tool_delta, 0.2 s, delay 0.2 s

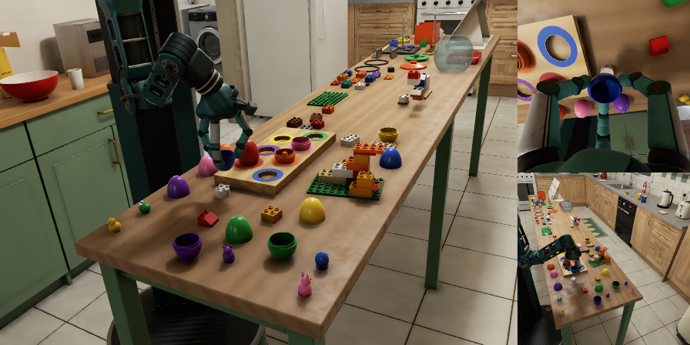R -108 388 957, -1 100 0, -93 -1 -36, 45, tips 0 -30 152, 29 17 152, -26 15 152. Base. Camera 487, -3 41 91, 100 8 0

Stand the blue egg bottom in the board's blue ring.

R499417495501500493485t500509497i488493496m512493495 B500500500
